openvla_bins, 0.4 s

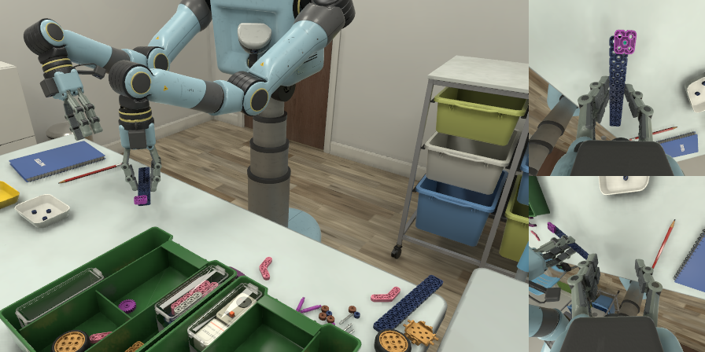R -422 -99 972, 32 93 18, -71 11 69, 60. L -264 19 902, -2 90 43, -97 9 -24, 25. Camera 503, 1 -89 -46

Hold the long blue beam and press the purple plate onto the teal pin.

128 128 128 128 128 128 146 162 128 80 117 178 156 0
